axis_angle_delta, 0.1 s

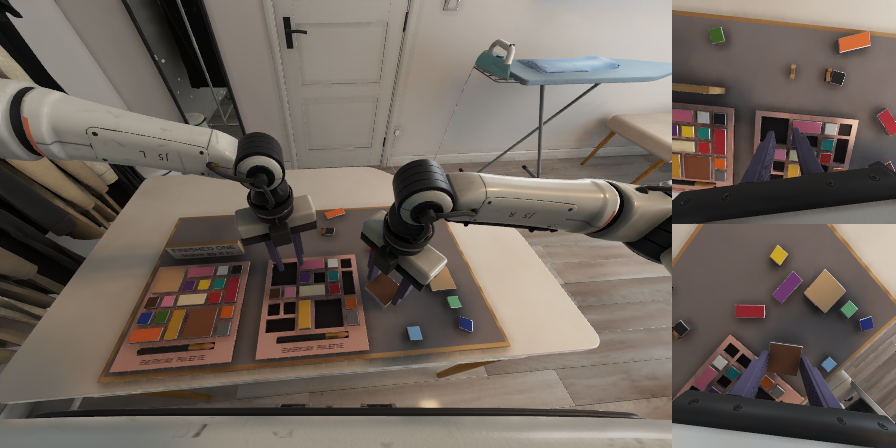R 348 -101 865, 0 0 -100, -77 -64 0, 57. L 405 103 868, 0 0 -100, 31 -95 0, 33. Base. Head 0 50. Camera 147 0 1304, 64 0 -76, 0 -100 0

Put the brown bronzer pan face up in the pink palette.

right position: -1.5 4.5 0.0; rotation: 0.00 0.00 1.00 21.1; gripper: 5.0
left position: 4.1 1.2 0.4; rotation: 0.00 0.00 1.00 17.7; gripper: 3.5
